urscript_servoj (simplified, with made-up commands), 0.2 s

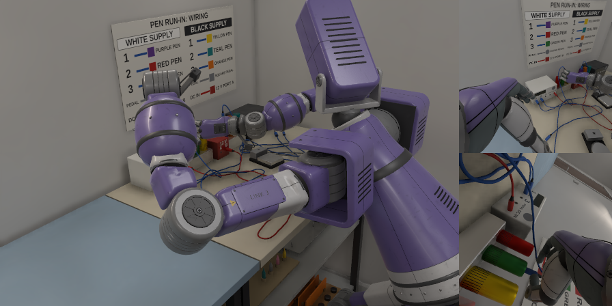R joints 127 43 -106 102 -20 -34 30, 714 -90 941, 98 -17 -11, 18 98 7, 13, tips 17 28 107, 17 68 107, 6 44 74, -10 40 66. L joints 121 77 -45 114 108 -81 44, 452 231 1077, -9 -49 -87, -99 17 0, 96, tips 15 12 123, 21 -106 124, 4 -106 125, -13 -107 122. Torso joints 276. Base. Camera -271 939 1456, 58 -71 -40, -79 -61 -5
right: servoj([2.2244, 0.7530, -1.8478, 1.7879, -0.3510, -0.5950, 0.5244])
right: rq_move(221)
right: set_thumb([0.017, 0.028, 0.107])
right: set_index([0.017, 0.068, 0.107])
right: set_middle([0.006, 0.044, 0.074])
right: set_ring([-0.010, 0.040, 0.066])
left: servoj([2.1170, 1.3368, -0.7823, 1.9911, 1.8915, -1.4143, 0.7603])
left: rq_move(0)
left: set_thumb([0.015, 0.012, 0.123])
left: set_index([0.021, -0.106, 0.124])
left: set_middle([0.004, -0.106, 0.125])
left: set_ring([-0.013, -0.107, 0.122])
set_torso([0.276])
set_base([0.000, 0.000, 0.0000])

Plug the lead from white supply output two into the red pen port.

right: servoj([2.3849, 0.7298, -1.9115, 1.9189, -0.0322, -0.7453, 0.4304])
right: rq_move(226)
right: set_thumb([0.017, 0.028, 0.106])
right: set_index([0.017, 0.065, 0.107])
left: servoj([2.1197, 1.3360, -0.7806, 1.9892, 1.8928, -1.4176, 0.7606])
set_torso([0.275])
